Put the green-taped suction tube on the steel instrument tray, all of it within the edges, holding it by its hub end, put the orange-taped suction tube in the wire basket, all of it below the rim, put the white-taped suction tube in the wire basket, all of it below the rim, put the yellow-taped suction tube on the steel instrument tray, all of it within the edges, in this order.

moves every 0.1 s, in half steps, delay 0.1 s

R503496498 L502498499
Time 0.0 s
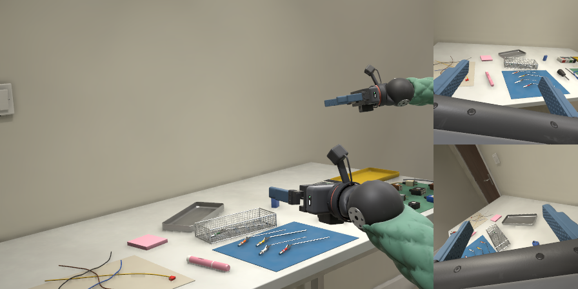C510 R585552717401507485487518598110e762557753 L536573540454507589589510545110e635636415

R490502492501498502500
R473512484500494504500
R448526471503488508500 L501498497
R428536463503482512500
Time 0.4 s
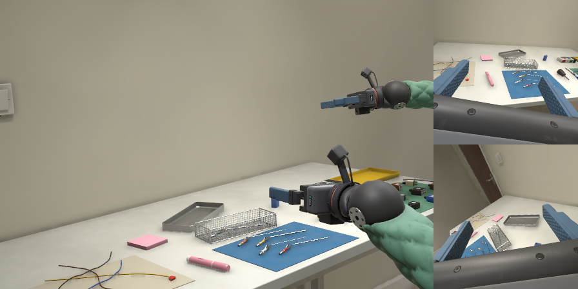C510 R581554715402505483484517597110e758560756 L536573540454508589589510545110e635636415

R414542455503478515500
R410544456504474517460
R411544455504470514460
R413544454503466512460 L505496497
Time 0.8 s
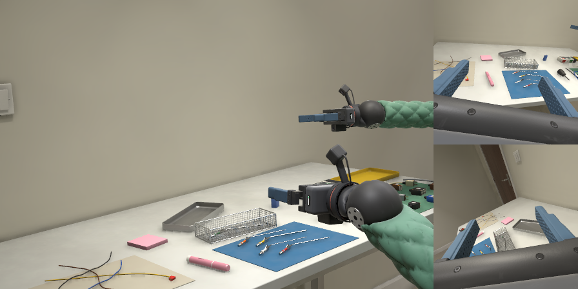C510 R562563707406495466466512593078e735576767 L536573540454508589589510545110e635636415

R416542454504466509460
R417540456503466505477e371464526
R419540452504464500500e368452521
R423540450507464493500e366466513
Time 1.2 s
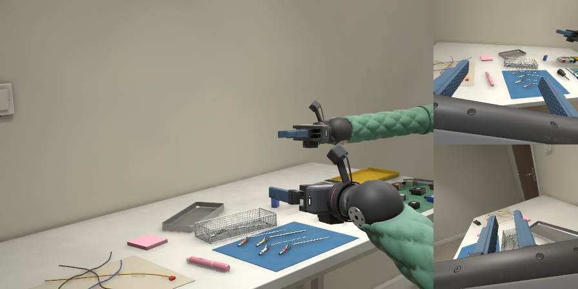C510 R544573698418492443443508582026e710575774 L536573540454508589589510545110e635636414

R428540447512466485500 L503498498
R434538445515472479500
R440536444518476476500
R444532443521480477500
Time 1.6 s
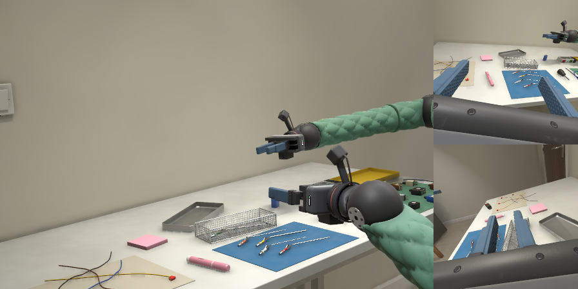C510 R528582687433506426426509567026e685570775 L536573540454508589589510545110e635636414

R448534445524486475500
R451532446529490474500
R454532447531492475500
R455532448533496477500
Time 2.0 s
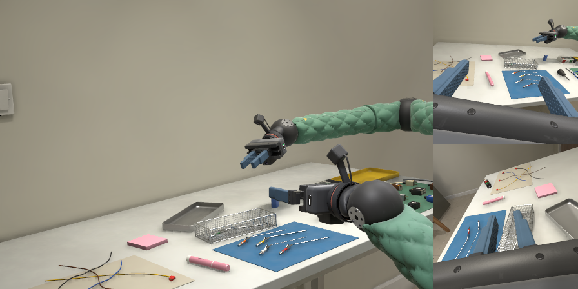C510 R517590676445531422421512560026e664571773 L536573540454508589589510545110e635636414

R455534445534498478500
R455534445535498480500
R456538447536498482500
R454542447537500483500
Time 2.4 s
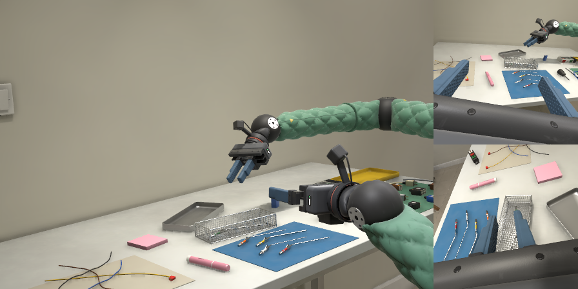C510 R507598665454556431421510561026e644569768 L536573540454508589589510545110e635636414

R454550444535500484500e389472446
R454558444535500484500
R461560451533500488500
R477556467526500493500
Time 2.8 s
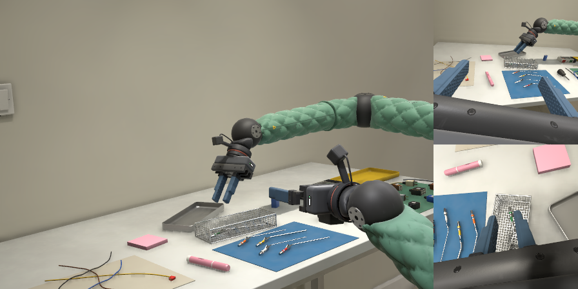C510 R496610654462576448422503562026e623564758 L536573540454508589589510545110e635636414

R492538484514502496500
R500516493506502498500
hold
hold
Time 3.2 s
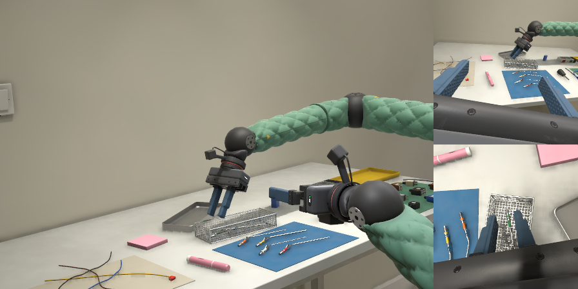C510 R494617651464582455422500563026e614563753 L536573540454508589589510545110e635636414

hold
hold
R502496499
R503494501
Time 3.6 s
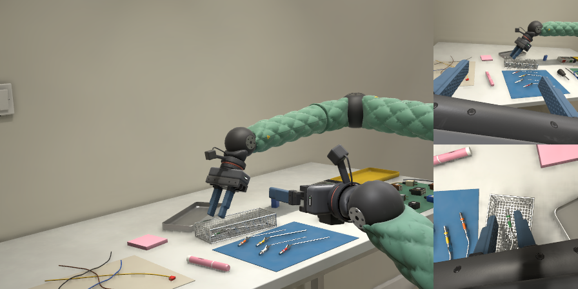C510 R494617650464582456422500563026e614563753 L536573540454508589589510545110e636636414

hold
R504496500500498500500
hold
hold
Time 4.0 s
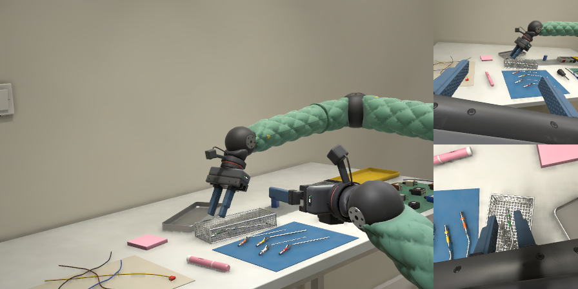C510 R494616651464582455422500562026e614563753 L536573540454508589589510545110e635636414

R500510500500502500492
R499524498
R499540498500502500500
R501544497e484514489
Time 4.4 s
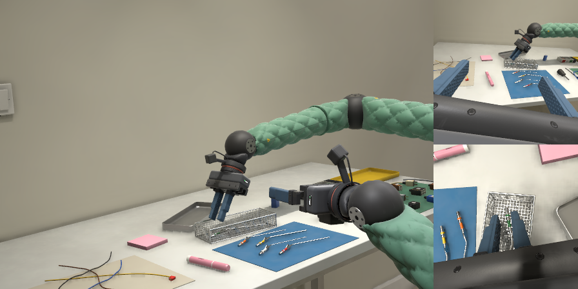C510 R494620651464582456422500563018e614564753 L536573540454508589589510545110e635636414

R502538499e487508491
R502524499e487506491
R503512501e487508491
Re492506495
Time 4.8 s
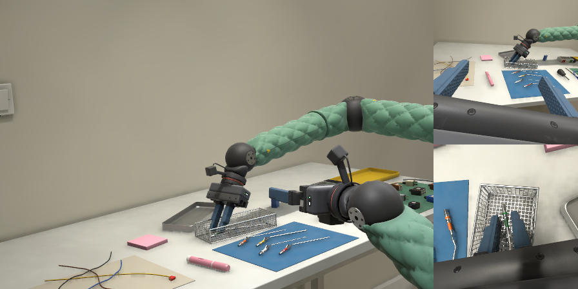C510 R494628651464582456423500563018e613565752 L536573540454508589589510545110e635636414

hold
R502496499500502500482
hold
hold
